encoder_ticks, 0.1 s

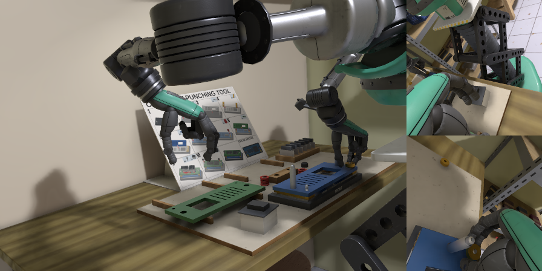R joints 96 39 -125 126 80 -98 -165, 281 -203 868, 0 0 -100, -26 -97 0, 27, tips 17 27 124, 24 68 125, 7 71 126, -10 40 66, -21 39 60. L joints 68 79 -67 103 121 -100 -104, 342 329 1002, -1 0 -100, 64 77 -1, 53, tips 15 -13 124, 24 -81 125, 6 -81 125, -10 -40 66, -21 -39 60. Torso joints 307. Base. Camera -220 815 1178, 72 -67 -18, -69 -72 -9
3145,2492,629,3486,2964,930,168,27,17,27,124,24,68,125,7,71,126,-10,40,66,-21,39,60,2825,2948,1286,3223,3425,915,867,53,15,-13,124,24,-81,125,6,-81,125,-10,-40,66,-21,-39,60,307,0,0,2048

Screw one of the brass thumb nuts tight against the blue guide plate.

3144,2499,624,3500,2958,931,177,27,15,27,124,24,68,125,7,68,125,-10,40,66,-21,40,60,2826,2946,1286,3221,3425,915,867,53,15,-14,124,24,-81,125,6,-81,125,-10,-40,65,-21,-39,59,307,0,0,2048
